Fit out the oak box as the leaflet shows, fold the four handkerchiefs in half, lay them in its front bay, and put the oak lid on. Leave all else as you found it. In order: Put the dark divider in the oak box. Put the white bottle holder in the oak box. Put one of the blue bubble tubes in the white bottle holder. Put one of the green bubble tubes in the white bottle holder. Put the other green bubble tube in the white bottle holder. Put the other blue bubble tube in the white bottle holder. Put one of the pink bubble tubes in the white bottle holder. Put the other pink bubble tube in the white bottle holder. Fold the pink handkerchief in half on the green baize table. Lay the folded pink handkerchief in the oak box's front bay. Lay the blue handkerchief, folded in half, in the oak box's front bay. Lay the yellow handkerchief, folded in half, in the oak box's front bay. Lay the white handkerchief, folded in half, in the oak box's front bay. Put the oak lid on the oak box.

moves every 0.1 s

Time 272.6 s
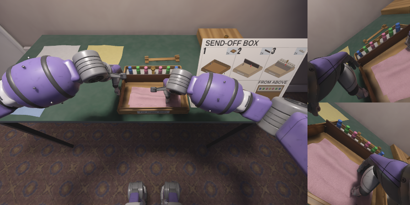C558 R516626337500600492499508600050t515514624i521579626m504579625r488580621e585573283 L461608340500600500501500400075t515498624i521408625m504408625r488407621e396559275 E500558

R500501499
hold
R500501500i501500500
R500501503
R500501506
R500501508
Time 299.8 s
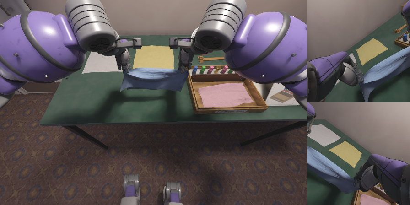C558 R527580339500600500498500600000t516533624i522546624m505546625r488547622e595554287 L475580338501600501501501400000t517462624i521450625m503454625r488453622e406553288 E500558

B500459503
B500458503
B500458503
B500459504
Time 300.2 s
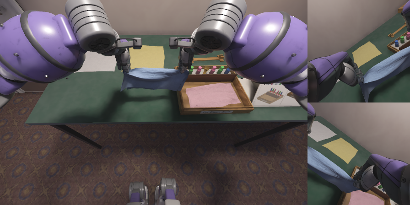C558 R526580339500600500498500600000t516533624i522546624m505546625r488547622e595554287 L475580338500600501501501400000t517462624i521450625m503454625r488453622e406553288 E500558

B500460504
B500460504
B500461503
B500462503
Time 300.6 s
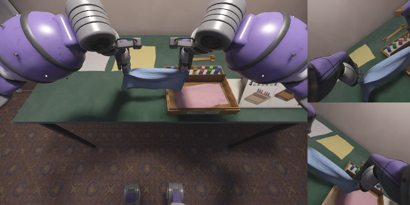C558 R526581339500600500498500600000t516533624i522546624m505546625r488547622e595554287 L474580338500600501501501400000t517462624i521450625m503454625r488453622e406553287 E500558

B499462503
B499463503
B500464503
B500466503
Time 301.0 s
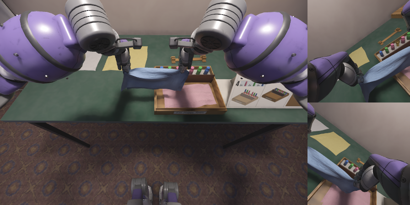C558 R526580339500600501498499600000t516533624i522546624m505546625r488547622e595554287 L474580338500600501501501400000t517462624i521450625m503454625r488453622e405553288 E500558

B500467503
B500469503
B500470503
B500471502
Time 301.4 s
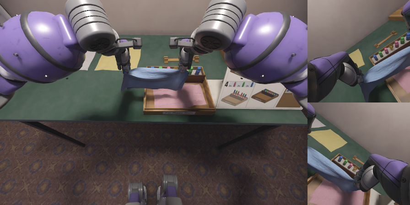C558 R526580339500600500498500600000t516533624i522546624m505546625r488547622e595554287 L475580338500600501501501400000t517462624i521450625m503454625r488453622e406553288 E500558

B500473502
B500475502
B500477502
B500478502
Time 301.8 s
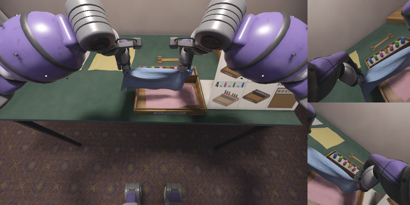C558 R526581339500600500498500600000t516533624i522546624m505546625r488547622e595554287 L474580338500600501501501400000t517462624i521450625m503454625r488453622e406553287 E500558

B500479502
B500482502
B500484501
B499486501
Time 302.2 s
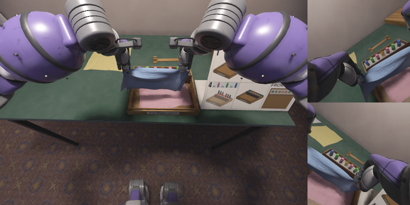C558 R526581339500600500498500600000t516533624i522546624m505546625r488547622e595554287 L474580338500600501501501400000t517462624i521450625m503454625r488453622e406553287 E500558

B499488501
B500490501
B500492501
B500495500
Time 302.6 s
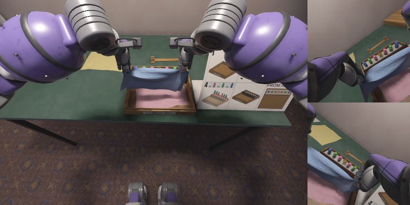C558 R526580339500600501498499600000t516533624i522546624m505546625r488547622e595554287 L474580338500600501501501400000t517462624i521450625m503454625r488453622e406553288 E500558

B500497500
hold
hold
hold
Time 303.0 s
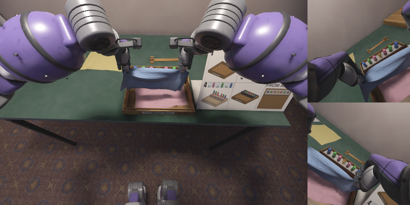C558 R526581339500600500498500600000t516533624i522546624m505546625r488547622e595554287 L475580338500600501501501400000t517462624i521450625m503454625r488453622e406553287 E500558

hold
hold
hold
hold
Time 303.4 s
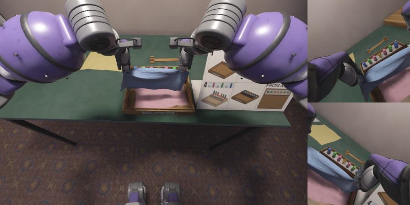C558 R526581339500600500498500600000t516533624i522546624m505546625r488547622e595554287 L475580338500600501501501400000t517462624i521450625m503454625r488453622e406553288 E500558

hold
hold
R502504495 L502504495
R504508490500501500500 L504509491500501500500
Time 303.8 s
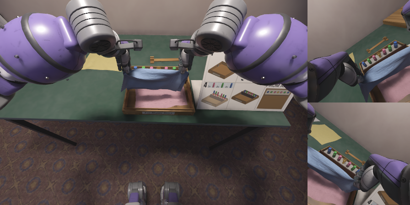C558 R527582337500600500498500600000t516533624i522546624m505546625r488547622e595554286 L475582336500600501501501400000t517462624i521450625m503454625r488453622e406553287 E500558

R506512485 L506513487
R508513484500501500500 L507514486500501500500
R507514483500501500500 L507515484
R507514483500502500500 L507515485500501500500
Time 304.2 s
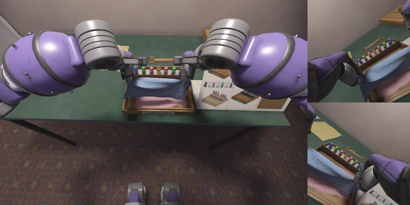C558 R530587330500600501500499600000t516533624i522546624m505546625r488547622e599557282 L478588330500600501500501400000t517462624i521450625m503454625r488453622e406557286 E500558

R507514484 L507516486
R507514486 L507516486499501500500
R504513491500501500500 L505514490
R502514494 L503514494500501500500
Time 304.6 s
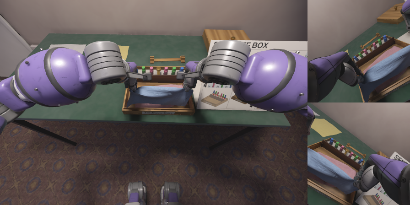C558 R532593326500600501502499600000t516533624i522546624m505546625r488547622e602559277 L480594326500600500499500400000t517462624i521450625m503454625r488453622e407561285 E500558

R500514498 L501514497
R500514501 L500514499
R500514505 L499513503
R501515509 L500514506e500502499
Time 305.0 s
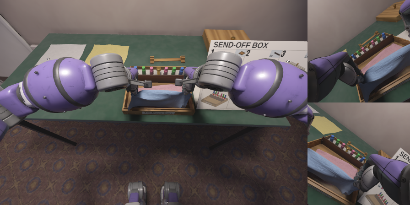C558 R532599326500600501502499600000t516533624i522546624m505546625r488547622e602562275 L480600326500600501498501400000t517462624i521450625m503455625r488453622e407564283 E500558

R501515513e498502501 L500515510e501501500
R500515515e497501502 L500515513
R500515516 L500515514
R500516515 L500515515
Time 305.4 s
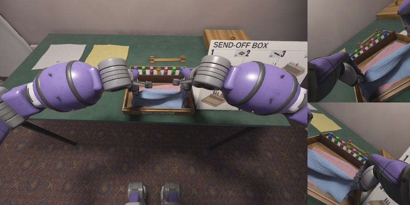C558 R532606333500600500502500600000t516533624i522546624m505546625r488547622e601563276 L481606331500600500498500400000t517462624i521450625m503455625r488453622e407565283 E500558

R501515515 L500514514
R501515516 L500514514
R500515516 L500515514
R500515515 L500515514
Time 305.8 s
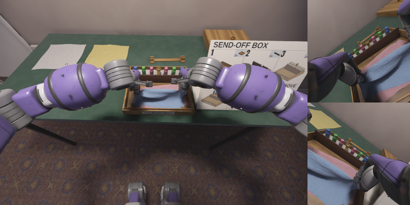C558 R532612339500600500502500600000t516533624i522546624m505546625r488547622e599566277 L481613337500600500498500400000t517462624i521450625m503455625r488453622e409567283 E500558

R501515515 L500515514
R501515516 L500515514
R501515516 L500515514
R500515515 L501514514
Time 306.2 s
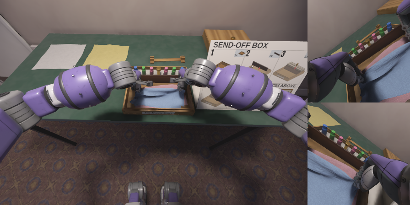C558 R532618346500600501502499600000t516533624i522546624m505546625r488547622e596568278 L481619343500600500498500400000t517462624i521450625m503455625r488453622e412569283 E500558

R500516515 L500515514
R500515514 L500514514
R500512512 L500512511
R501509509 L500508509
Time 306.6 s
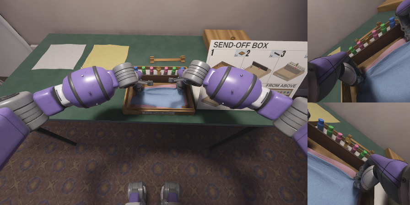C558 R532624351500600501502499600000t516533624i522546624m505546625r488547622e592570280 L481624348500600500498500400000t517462624i521450625m503455625r488453622e415571284 E500558

L500504505
hold
hold
hold
R500500501501500500500t502527490m500493496 L500500501501500500500
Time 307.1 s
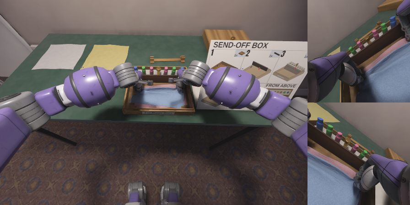C558 R532625352500600501502499600000t516533624i522546624m505546625r488547622e592570280 L481625349501600501498501400000t517462624i521450625m503455625r488453622e415571285 E500558

R500500501502500500500t502520493i498493496m499499498r499504500 L500500502502500500500t501480492i498510496m501501498r499496500e499498501
R500499500503500500500t500507498i499507500m499511500r500510500 L500500502503500500500t499496497i500495500m501490499r499492501
R500499500503500500500t499497500i500515501m499516500r500515501 L500499502503500500500t499508500i500488500m500484500r500485501
R500499501503500500500t500494501i500516501m500513500r501509500e502498500 L500500502503500500500t499511501i500487499m500482501r500489500
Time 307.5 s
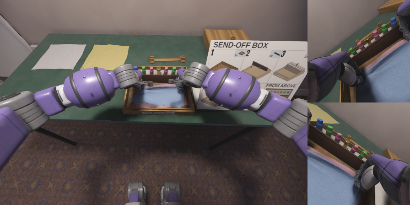C558 R533625352500600504502496600002t515537623i521553625m504554625r487556622e592571279 L481625350501600504498504400000t516461623i521445626m503446624r487445622e415571284 E500558

R500499501503500500500i500513501m500511501r500509500 L500500503503500500500t499512502i500488499m501488501r501492499
R500498503504500500500t500496501i499505500m500512501 L500500503503500500500t500505501i500495500m501495501r500495499
R500499502504500500500m500511501 L500499503503500500500t500501500m501500500
R500498502503500499500m500510501r500501500 L500499502503500500500r500498500
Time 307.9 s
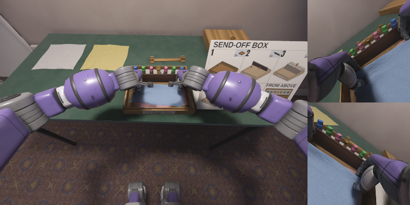C558 R533625352500600509502491600020t515529624i521565625m504563624r487565622e593571278 L481624352501600509498509400022t515471625i521435625m504435626r487436621e415571284 E500558

R500498502503499499500 L500500502504500500500i500501500
R500498502503499500500 L500500502503500500500
R500497501 L499498502503500500500
R500492501501500500500m501502501 L500492502
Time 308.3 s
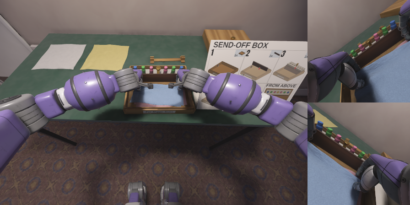C558 R533624353500599513502487599023t515529624i521565625m504570625r487565622e593571278 L481624353500599513498513401020t515471624i521436625m504435625r487435621e415572283 E500558

R500488499m500498500 L500488500
R500486498m500495500 L500485498
R499484496499500500500m500495500 L499484497498500500500
R497481492496500500500 L499481493496500500500
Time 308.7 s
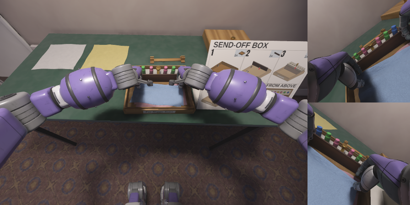C558 R533619352500599514502486599022t515529624i521565625m504567626r487565622e595570278 L481619352501599514498514401020t515471624i521436625m504435625r487435621e413570284 E500558

R497478488494500500500m500498500 L499478490494500500500e495487506
R497477486492500500500 L499477488493500501500e496485507
R497479486492500500500 L499478488493500501500
R497482489494500500500 L499483491494500500500
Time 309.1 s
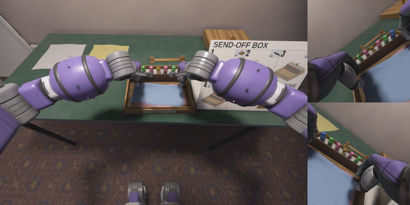C558 R531609346500600504502496600021t515529624i521565625m504564626r487565622e596566280 L480609347500600504498504400020t515471624i521436625m504435625r487435621e412565286 E500558

R498488492496500500500 L499488493495500500500
R499494496
L500498499
hold
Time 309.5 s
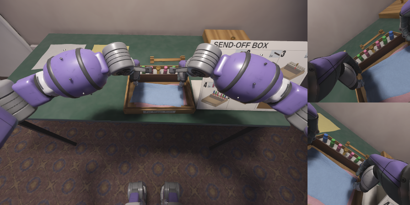C558 R531606344500600500502500600021t515529624i521565625m504564626r487565622e596564281 L480606345500600500498500400020t515471624i521436625m504435625r487435621e411563287 E500558

R500500500
R500500501t500498500i500503500m500503500r500503500 L500500501t500503500i500497500m500497500r500497500
R499498505t500492500i500508500m500509500r500508500 L498498505t500508500i500492500m500492500r500491500
R497495511t500488500i500512500m500513500r500510500e495495508 L496495510t500512500i500488500m500488500r500489500
R495493517500499500500r500510500e492493511 L494493515500499500500i500490500r500490500
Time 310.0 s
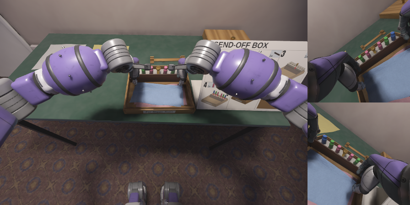C558 R530604347500600500502500600039t515520625i521574625m504575626r487574622e595563282 L479604348500600500498500400039t515480625i521426625m504426625r487426621e411562287 E500558

R494492521 L492492519
R493491522 L492491521
R493491523500499500500 L491490522500499500500
R494490522 L491490521
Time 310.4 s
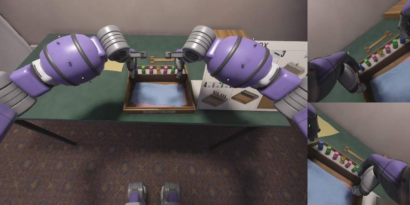C558 R527601357500600500500500600045t515517624i521577625m504578626r487578622e589561288 L475600357500600500500500400045t515483624i521423625m504423625r487422621e412560289 E500558

R495492519 L493492518
R495493515 L495494514
R497496510 L496496510
R499498505
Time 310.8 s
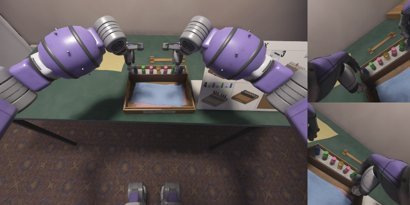C558 R525598362500600500500500600046t515517624i521577625m504578626r487578622e585560291 L473598362500600500500500400045t515483624i521423625m504423625r487422621e413558291 E500558

L500499501500499499500
R500500500
L500500500
hold
B501502500
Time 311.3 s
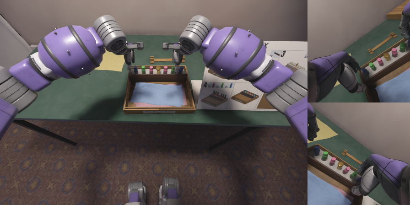C558 R525598362500600500500500600046t515517624i521577625m504578626r487578622e585560291 L473598362501600500501500400045t515483624i521423625m504423625r487422621e413558291 E500558

B502505500
B504508499
B505512498
B507516498
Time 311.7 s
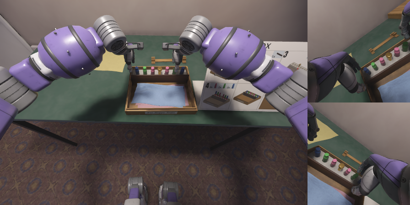C558 R525598362500600500500500600046t515517624i521577625m504578626r487578622e585560291 L473598362501600500501500400045t515483624i521423625m504423625r487422621e413558291 E500558

B509519498
B510522498
B511525498
B512528497
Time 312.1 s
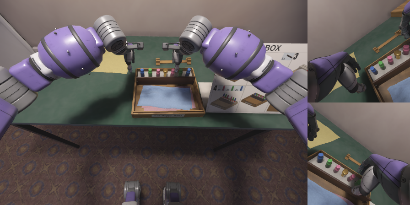C558 R525598362500600500500500600046t515517624i521577625m504578626r487578622e585560291 L473598362501600500501500400045t515483624i521423625m504423625r487422621e413558291 E500558

B514531497
B515533496
B515534496
B516536496
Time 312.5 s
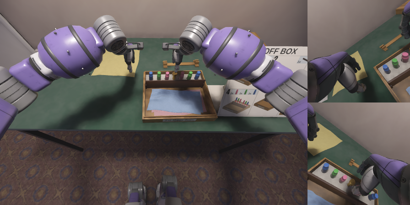C558 R525598362500600500500500600046t515517624i521577625m504578626r487578622e585560291 L473598362501600500501500400045t515483624i521423625m504423625r487422621e414558291 E500558

B517538496
B518539496
B518540496
B517540496
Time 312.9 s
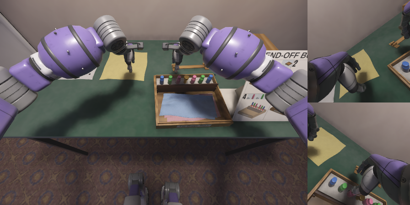C558 R525598362500600500500500600046t515517624i521577625m504578626r487578622e585560291 L473598362501600500501500400045t515483624i521423625m504423625r487422621e414558291 E500558

B517540496
B517539496
B518540496
B517538496
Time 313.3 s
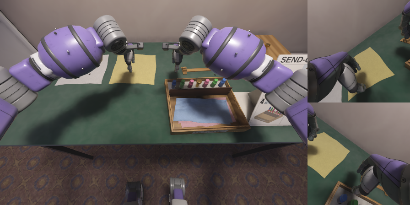C558 R525598362500600500500500600046t515517624i521577625m504578626r487578622e585560291 L473598362501600500501500400045t515483624i521423625m504423625r487422621e414558291 E500558

B517538496
B516535496
B515533496
B514531497
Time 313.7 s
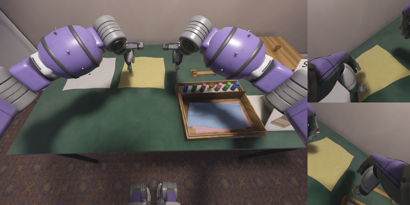C558 R525598362500600500500500600046t515517624i521577625m504578626r487578622e585560291 L473598362501600500501500400045t515483624i521423625m504423625r487422621e414558291 E500558

B513529497
B512526497
B510524498
B509520498
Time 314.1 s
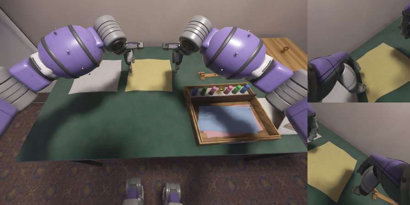C558 R525598362500600500500500600046t515517624i521577625m504578626r487578622e585560291 L473598362501600500501500400045t515483624i521423625m504423625r487422621e414558291 E500558

B508517498
B506513498
B504511499
B503507500
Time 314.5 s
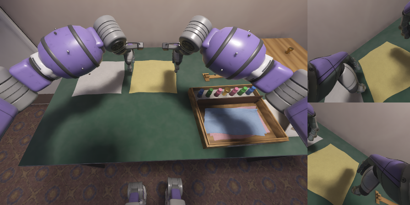C558 R525598362500600500500500600046t515517624i521577625m504578626r487578622e585560291 L473598362501600500501500400045t515483624i521423625m504423625r487422621e414558291 E500558

hold
hold
hold
hold
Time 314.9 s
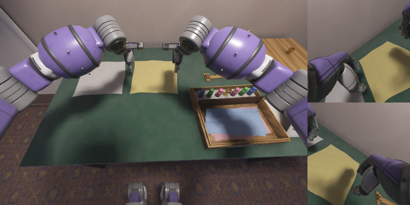C558 R525598362500600500500500600046t515517624i521577625m504578626r487578622e585560291 L473598362501600500501500400045t515483624i521423625m504423625r487422621e413558291 E500558

hold
hold
hold
R501506503 L501505504
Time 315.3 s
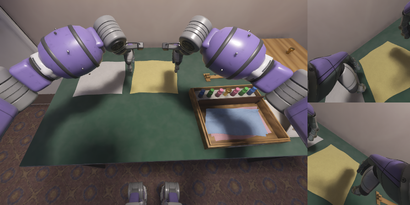C558 R525598362500600500500500600046t515517624i521577625m504578626r487578622e585560291 L473598362501600500501500400045t515483624i521423625m504423625r487422621e413558291 E500558

R501512508 L501512508
R501519512 L502520512
R502524516 L502524516
R503530519 L503530519500501501500
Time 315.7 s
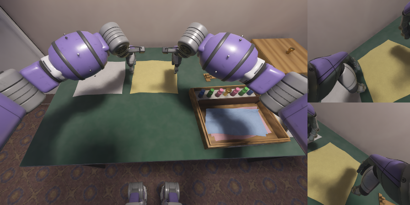C558 R526605367500600500500500600046t515517624i521577625m504578626r487578622e582562292 L474605367501600499501499400045t515483624i521423625m504423625r487422621e417560292 E500558

R504533520501501500500 L503533521
R503532519 L503532520501501500500
R502528515 L502528516
R501525510 L501525510
